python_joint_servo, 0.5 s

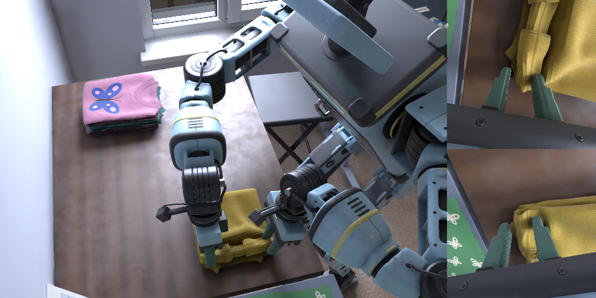R joints 121 -11 -89 56 -91 78 82, 561 152 37, 5 20 -98, -26 -94 -21, 29. L joints 118 54 -88 136 73 -85 67, 425 191 37, 24 -6 -97, -26 -97 0, 29. Torso joints 302. Base. Camera 779 607 985, -32 -57 -76, -88 48 0
right.servo_j([2.115, -0.186, -1.549, 0.982, -1.588, 1.363, 1.435])
right.gripper.move(0.029)
left.servo_j([2.059, 0.943, -1.528, 2.369, 1.267, -1.490, 1.169])
left.gripper.move(0.029)
torso.move(0.302)
base.move(0.000, 0.000, 0.000)

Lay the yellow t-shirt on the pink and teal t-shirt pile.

right.servo_j([2.115, -0.178, -1.522, 0.996, -1.592, 1.312, 1.438])
right.gripper.move(0.038)
left.servo_j([2.082, 0.979, -1.511, 2.369, 1.301, -1.490, 1.131])
left.gripper.move(0.038)
torso.move(0.303)
